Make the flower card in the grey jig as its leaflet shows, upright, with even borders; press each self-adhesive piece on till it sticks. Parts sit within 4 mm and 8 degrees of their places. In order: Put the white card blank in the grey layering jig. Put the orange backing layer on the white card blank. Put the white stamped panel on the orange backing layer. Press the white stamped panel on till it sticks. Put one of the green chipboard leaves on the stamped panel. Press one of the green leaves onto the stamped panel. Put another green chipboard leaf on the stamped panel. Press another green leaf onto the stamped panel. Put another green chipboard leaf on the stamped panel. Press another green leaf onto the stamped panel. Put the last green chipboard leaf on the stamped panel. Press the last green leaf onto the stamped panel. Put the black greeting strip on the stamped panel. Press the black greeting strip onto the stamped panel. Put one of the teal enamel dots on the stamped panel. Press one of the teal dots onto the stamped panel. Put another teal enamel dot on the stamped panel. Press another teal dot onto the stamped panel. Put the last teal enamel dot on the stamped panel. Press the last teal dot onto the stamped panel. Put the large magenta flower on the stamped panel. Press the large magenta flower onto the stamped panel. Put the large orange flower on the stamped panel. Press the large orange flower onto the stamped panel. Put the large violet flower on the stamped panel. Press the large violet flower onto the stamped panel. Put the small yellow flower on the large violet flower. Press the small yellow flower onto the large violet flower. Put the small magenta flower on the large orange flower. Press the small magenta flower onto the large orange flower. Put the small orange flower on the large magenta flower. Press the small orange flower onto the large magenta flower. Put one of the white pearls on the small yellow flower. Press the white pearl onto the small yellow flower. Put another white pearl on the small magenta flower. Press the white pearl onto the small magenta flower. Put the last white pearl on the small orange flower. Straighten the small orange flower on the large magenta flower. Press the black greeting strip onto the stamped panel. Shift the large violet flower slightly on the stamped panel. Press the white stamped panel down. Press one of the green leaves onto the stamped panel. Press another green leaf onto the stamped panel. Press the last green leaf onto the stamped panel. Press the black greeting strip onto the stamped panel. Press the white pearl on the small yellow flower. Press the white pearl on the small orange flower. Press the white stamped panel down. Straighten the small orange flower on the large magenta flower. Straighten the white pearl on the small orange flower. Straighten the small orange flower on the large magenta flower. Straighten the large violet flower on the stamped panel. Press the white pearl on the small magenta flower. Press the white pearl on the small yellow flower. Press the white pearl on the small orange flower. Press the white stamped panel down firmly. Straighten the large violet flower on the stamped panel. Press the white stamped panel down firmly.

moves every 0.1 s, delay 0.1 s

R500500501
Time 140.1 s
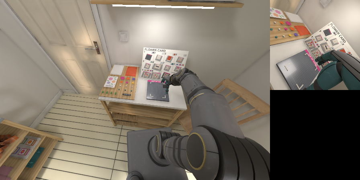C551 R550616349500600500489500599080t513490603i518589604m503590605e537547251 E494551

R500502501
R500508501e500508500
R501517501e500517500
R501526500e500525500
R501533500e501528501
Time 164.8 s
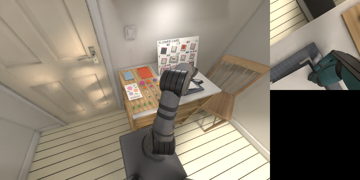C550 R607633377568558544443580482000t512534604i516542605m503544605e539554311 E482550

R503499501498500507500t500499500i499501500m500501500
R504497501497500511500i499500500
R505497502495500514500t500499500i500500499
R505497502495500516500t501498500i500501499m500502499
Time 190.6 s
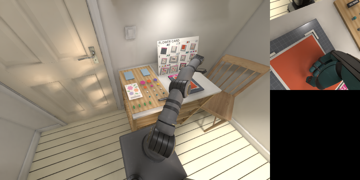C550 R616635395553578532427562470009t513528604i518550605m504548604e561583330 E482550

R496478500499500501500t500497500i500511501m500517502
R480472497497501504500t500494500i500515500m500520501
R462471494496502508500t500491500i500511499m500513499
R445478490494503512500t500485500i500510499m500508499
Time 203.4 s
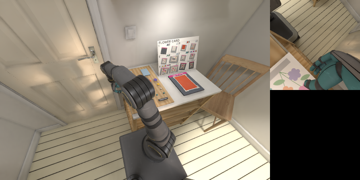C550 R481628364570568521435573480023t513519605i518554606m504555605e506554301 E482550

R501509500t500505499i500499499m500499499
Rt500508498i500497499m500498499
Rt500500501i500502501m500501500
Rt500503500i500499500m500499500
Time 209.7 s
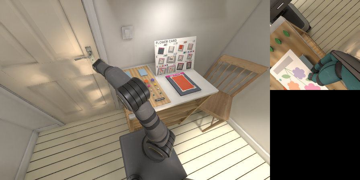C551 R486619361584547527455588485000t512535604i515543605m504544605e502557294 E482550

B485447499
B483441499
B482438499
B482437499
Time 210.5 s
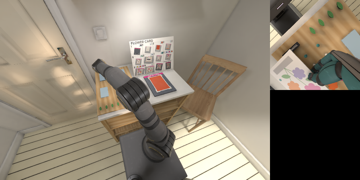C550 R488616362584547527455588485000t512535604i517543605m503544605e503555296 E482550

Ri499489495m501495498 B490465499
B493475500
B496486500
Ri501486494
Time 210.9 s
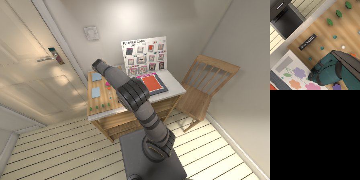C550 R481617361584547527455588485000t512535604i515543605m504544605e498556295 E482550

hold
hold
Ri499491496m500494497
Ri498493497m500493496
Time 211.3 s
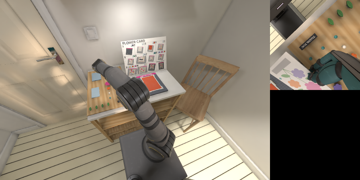C550 R481617361584547527455588485000t512535604i519542605m504545605e499556295 E482550

hold
hold
R519500511502500501500
R538501523503501501500t503518492i498491496m500494497
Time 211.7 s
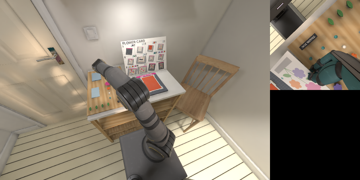C550 R481617361584547527455588485000t512535604i519543605m503544605e499556295 E482550

R553501532504501501500
R559502535505501502500
R560502535505501502500i499490496m501495498
R561502535505501502500
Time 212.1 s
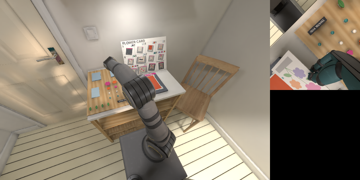C550 R496618371584547528454588490000t512535604i518543605m502544605e503554296 E482550

R561504535505501501500
R559507533505501501500
R550512527i498491496m500494497
R539516520
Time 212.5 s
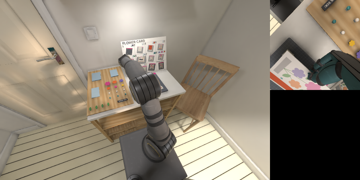C550 R514620381583547529452588495000t513535604i519543605m503545605e508553299 E482550

R530520514
R524522509
R516517506
R509510503
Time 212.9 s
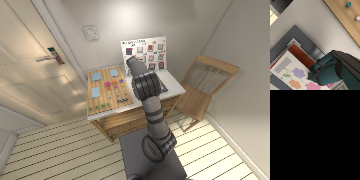C550 R523625386583547530452588496000t513535604i519543605m502544605e510555303 E482550

hold
hold
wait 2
R501503500499500500500
R500506500496500499500
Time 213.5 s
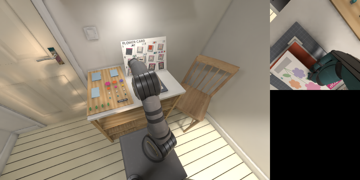C550 R525627386583547530452588496000t513535604i519543605m502544605e510555304 E482550

R500508501494500501500
R499509501493499503500
R499509501493499507500
R498509500493499509500
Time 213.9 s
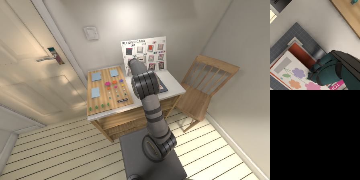C550 R525630386583549528452587492000t513535604i519543605m502544605e510557306 E482550

R498509500492500511500
R499509500492500511500t503518492i497490495
hold
R500504500497500505500
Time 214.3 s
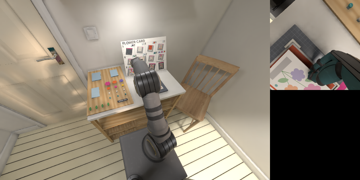C550 R524633386577559524443581484000t513535604i519543605m502544605e512558309 E482550

Ri499487494m501493496
hold
hold
Ri502485493m502494496
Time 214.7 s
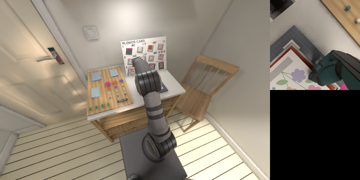C550 R524634386575563522440578482000t511536604i514544605m502544605e513558310 E482550

hold
R501500500
Rt502517492i497489495m501493496
hold
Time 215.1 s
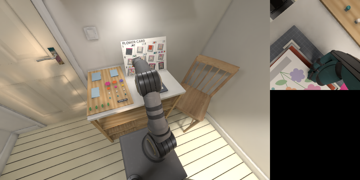C550 R524634386575563522440578482000t514535604i521543605m504545605e513558310 E482550

R501500500
Rt502516493i499487494m500492496
hold
Ri501485494
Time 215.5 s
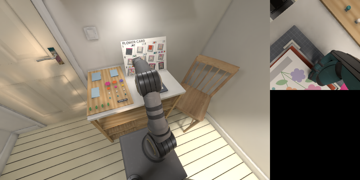C550 R524634386575563522440578482000t512536603i515544605m504545605e513558310 E482550

hold
R500500500500499500500
R501500499500498500500i499487494
Rt501509497i499493497m500496498
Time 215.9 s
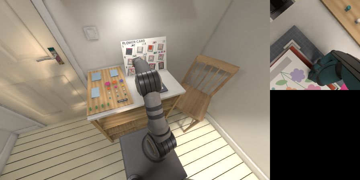C550 R525634386575563522440578482000t513535604i518544606m504545605e513558310 E482550

R502499500500498501500t499500500i499500500m500501500
R503498501499499504500t500499500i501501500
R504497501497499509500t500499500i500501500m500502500
R504496501496500513500m500500499
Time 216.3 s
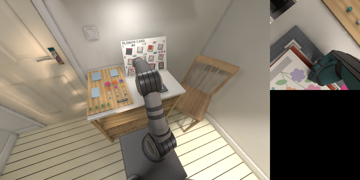C550 R525634386574563524440577481000t512534604i517546606m504546606e513558310 E482550

R505497502495500516500
R505497502494500517500t500495500i500505500m500504500
R506498502494500518500t500488500i500511499m500510500
R506498502494500518500t501492500i501508499m500506500
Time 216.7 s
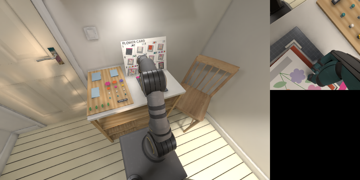C550 R526633386563575520429566477002t512533604i517547606m504548605e517558311 E482550

R506499502494500518500t500490500i501512498m500508500
R506500502494500518500t500497500i501506498m499502500
R506501502494500518500t500494500i500509498m499506500
R506501502494500518500t500495500i500507499
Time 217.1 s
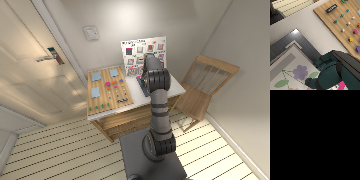C550 R527634386548587515417550473023t513522604i518559604m504557605e523559314 E482550

R506501502494500518500t500494500i500508500m500506500
R506501502496500515500i500505501
Ri500503502m500502500
R502500501499500505500i500500502
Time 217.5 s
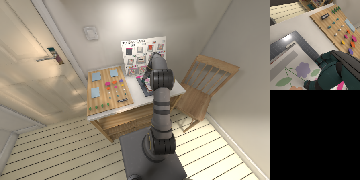C550 R530635384530595509410532471035t512517604i518567603m503562605e530563315 E482550

Ri500498501
Ri499497501
Ri499496501
hold
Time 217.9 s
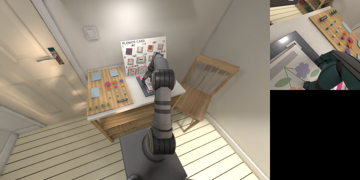C550 R530635384526596508408527471036t512516604i518567605m503563605e531564316 E482550

Ri500497500
Ri500497499
hold
hold
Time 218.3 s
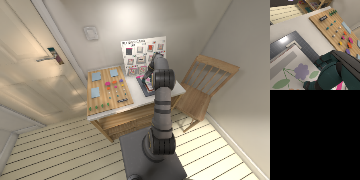C550 R530635384526596508408527471034t512516604i517563606m503563605e531564316 E482550

Ri501500500
R499500500500500498500t500503500m500497500
R497499499502500492500i500498500m500499500e488495495
R495498499505500486500t501507499i500495499m500498499
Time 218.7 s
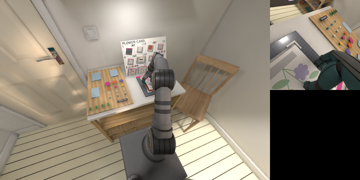C550 R530635384527596508409528471032t513517604i518562605m503562605e531564316 E482550

R494498498506500482500t501509499i499494499m500498499
R494498498507500480500t500505499i500497499m500499499
R494499498507500479500t500504499i500498500m500499500
R493500498507499479500t500499500i500501500
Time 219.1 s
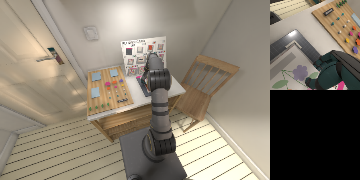C550 R527634387545588514416547473021t513524603i517556604m503560604e524560315 E482550

R493501498507500479500t500502500i500499500m500499500
R494501498507500479500t500499500i500501500m500501500
R494502498507500478500t500502500i500499500m500499500
R495502498507500480500t500498500i500501500m500501500
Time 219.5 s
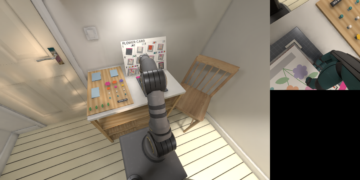C550 R526634386564575520429567477020t513525603i518557604m503559604e518558312 E482550

R496503499t500501500i500499500m500501501
R498504500t500501500i500499500m500502501
Rt500506499i500495499m500499500
Ri500495499m500499500
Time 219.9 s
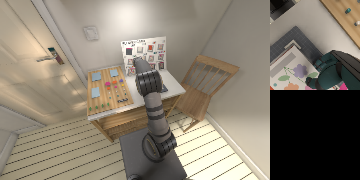C550 R525634386573564524439577481017t513525603i518555604m504555603e513558310 E482550

Rt500505499m500499501
Rt500503499i500497500
Rt500503500m500500501
Ri500497500m500500501
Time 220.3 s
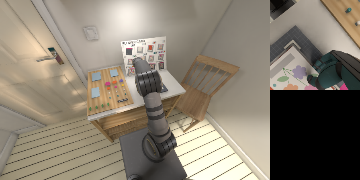C550 R524634386573563524439577481008t513531602i518551604m504552603e513558309 E482550

Rt500502500m500500501
Rt500503500i500497500m500499501
Rm500499500
Rt500503500i500498500m500498500
Rt500503499i500497499m500498500
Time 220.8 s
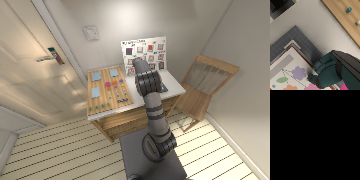C550 R524634386574563524440577481002t513534602i518547604m504551604e513558309 E482550

Rm500498500
R502501501500499499500t500503499i500496499
R503500501500498499500
R503500502500497500500
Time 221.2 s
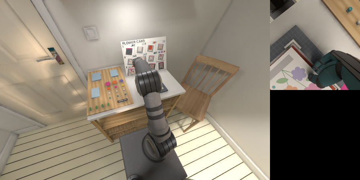C550 R525634386574563524440578481000t513535602i518547604m504548604e513558310 E482550

R504500502500497500500t500504499
hold
hold
Ri499496499m500500501
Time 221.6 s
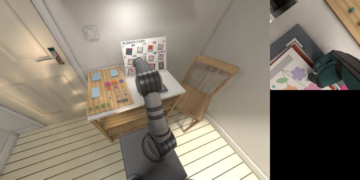C550 R525634386573563526441578479000t513535602i518546604m504548603e513558309 E482550

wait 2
Rt501505498i500495498
Rt501503499i500497499
R501500501t500501500i500499500
R502499501499501502500t500499500i500501500m500501500
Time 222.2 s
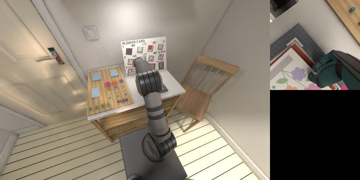C550 R526634386573563527441578479000t513535602i517546604m504547604e513558309 E482550

R503498501497501506500t500498500i500502500m500502500
R504497502496501511500t500500499i500501500m500501500
R505497502495500515500t500499500i500501500m500501500
R505497502495500517500t500497500i500504500m500503500
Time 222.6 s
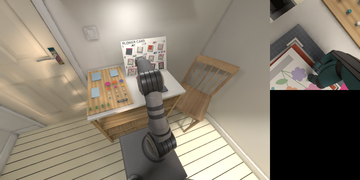C550 R526634387569569524435573477002t513534602i517547604m504549604e515558310 E482550

R505497502494500518500t500496501i500505500m500504500
R505498502494500518500i500505500
R505499502494500518500t500493501i500508500m500506500
R506499502494500518500t500493501i500508501m500504501
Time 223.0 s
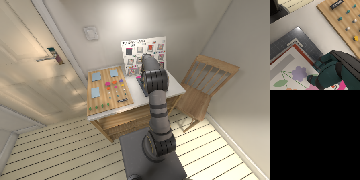C550 R527634387554582519423558473009t513530603i517552604m504552604e520558313 E482550

R506500502494500518500t500490501i500511501m500507501
R506500502495500518500t500493501m500504501
R506501502495500518500t500492501i500509500m500506500
R506501502495500516500i500507500
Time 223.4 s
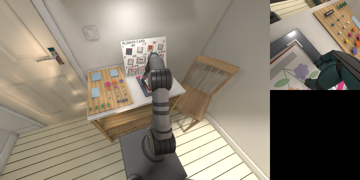C550 R530635385537592514413540470027t513521604i517563605m504559605e527561313 E482550

R504501502496500511500i501505500m500503500
Ri501503500m500502500
Rt500499500i501500500
R500500500500500501500i500499500
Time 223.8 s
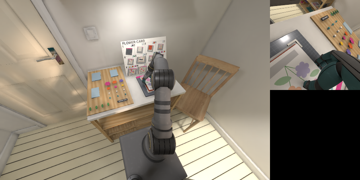C550 R531635385527596510409528469036t513517605i518567605m504563605e531564316 E482550

Ri500498500
Ri500498500m500499500
R501500500500500501500i500497500
R501500501499500505500
R501501501498500507500i500497501
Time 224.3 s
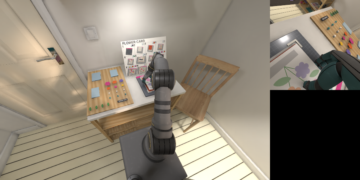C550 R531635385526596510409527469035t513516605i518565605m504563605e531564317 E482550

R500501501498500506500
R498501500i500498500
hold
hold
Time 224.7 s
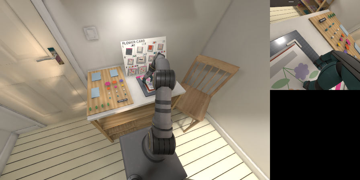C550 R531636385520598508407521469034t513516605i518563606m504563605e533565318 E482550

hold
hold
R498500499
R497500499
R497499499
